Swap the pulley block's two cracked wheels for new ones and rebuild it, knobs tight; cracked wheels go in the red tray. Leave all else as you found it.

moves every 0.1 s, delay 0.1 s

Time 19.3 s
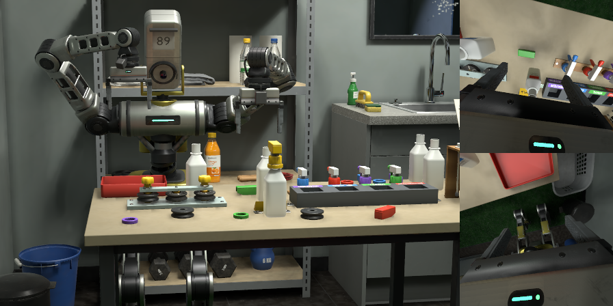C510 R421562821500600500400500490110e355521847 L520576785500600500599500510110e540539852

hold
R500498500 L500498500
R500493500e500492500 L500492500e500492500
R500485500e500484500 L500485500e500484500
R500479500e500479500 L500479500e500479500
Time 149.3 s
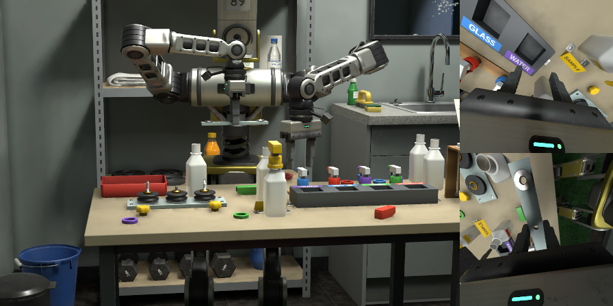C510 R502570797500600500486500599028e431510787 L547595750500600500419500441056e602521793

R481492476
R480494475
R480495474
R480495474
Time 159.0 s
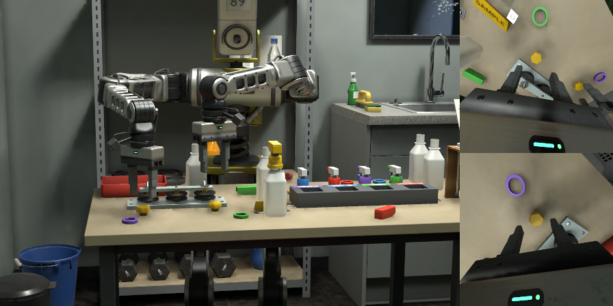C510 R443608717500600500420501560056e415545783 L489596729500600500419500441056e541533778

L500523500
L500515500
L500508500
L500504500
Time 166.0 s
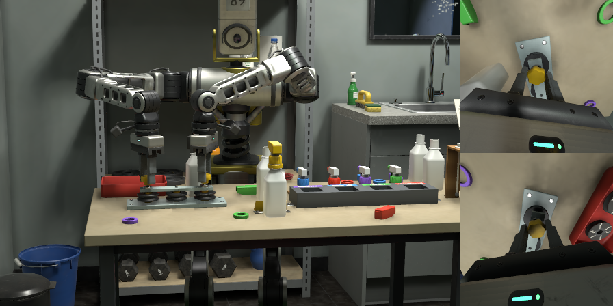C510 R443604742500600500453500589035e396541796 L482604748500600500464500407034e542526779

R500502500500556500500e500497501 L500502500500557500500
R500502500500557500500 L500502500500557500500
R500502500500557500500 L500502500500557500500
R500501500500557500500 L500502500500557500500
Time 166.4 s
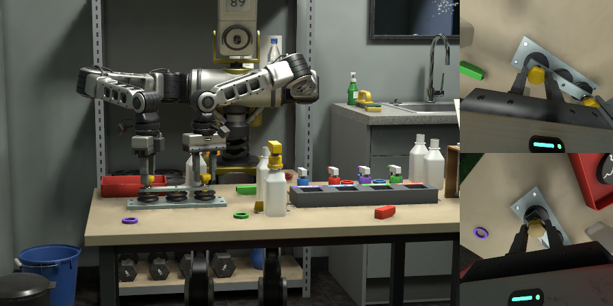C510 R443604742500600500534500594035e396540796 L482604748500600500407500464034e544530778

R500501500500556500500 L500502500500557500500e502505498
R500501500500556500500 L500502500500556500500
R500501501500556500500 L500502500500556500500
R500501501500556500500e500498500 L500501500500557500500
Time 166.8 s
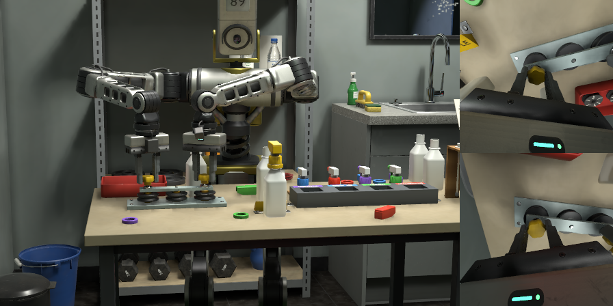C510 R443604742500600500593500538035e396539796 L482604748500600500410500544034e545532777

R500501501500556500500 L500501500500557500500
R500501501500556500500 L500501500500557500500
R500501500500556500500e501496500 L500501500500556500500
R500501500500556500500 L500501500500556500500
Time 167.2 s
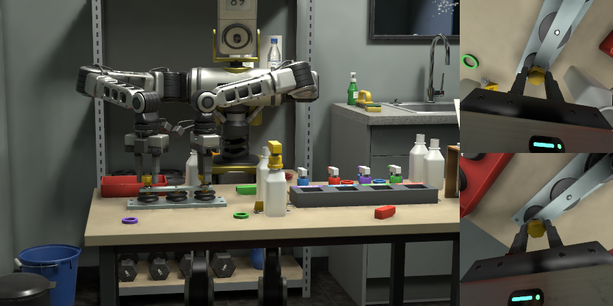C510 R443604742500600500590500456035e396539796 L482604748500600500474500596034e546535776

R500501501500556500500 L500501500500556500500
R500501501500556500500 L500501500500556500500
R500501500500556500500 L500501500500556500500
R500501500500556500500e501495500 L500501500500556500500
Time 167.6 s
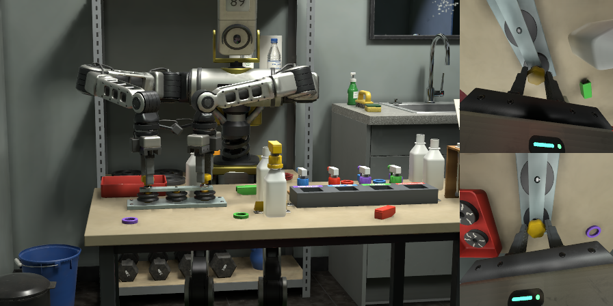C510 R443604742500600500528500404035e397538796 L482604748500600500554500584034e547538776

R500501500500556500500 L500501500500556500500
R500501500500552500513 L500501500500552500513
R500501500500533500500 L500501500500533500500
R500501500500512500500 L500500500500512500500
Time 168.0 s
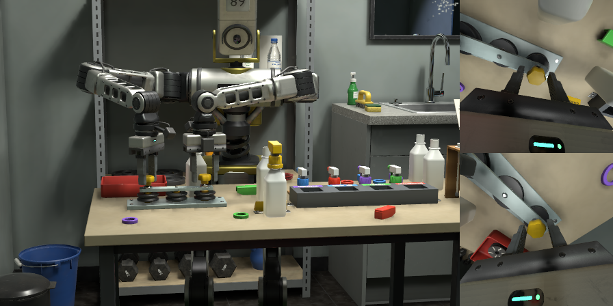C510 R443605742500600500453500412048e397536796 L482604748500600500597500523047e548540775

L500500500
hold
hold
R500500500500477500500 L500500500500477500500
R500500500500454500500 L500500500500454500500e499493501
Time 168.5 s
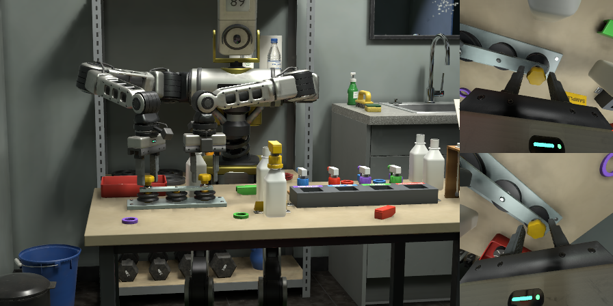C510 R443605742500600500453500412048e397536796 L482605748500600500597500523047e548540775

R500500500500445500500 L500500500500445500500
R500499500500444500500 L500499500500444500500
R500499500500444500500 L500500500500444500500
R500500500500444500500e500500500 L499500500500444500500
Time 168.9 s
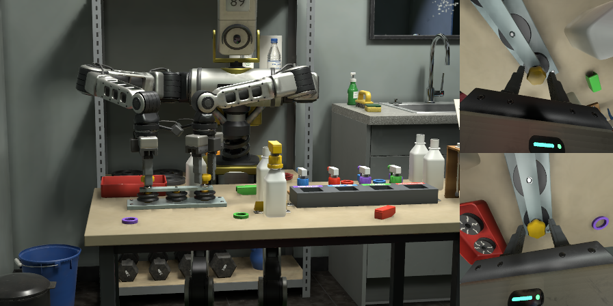C510 R443605742500600500532500405048e397538796 L482604748500600500550500586047e547538776

R500501500500444500500 L500500500500444500500
R500500500500444500500 L500500500500444500500
R500500500500444500500 L500500500500444500500
R500500500500444500500 L500500500500444500500
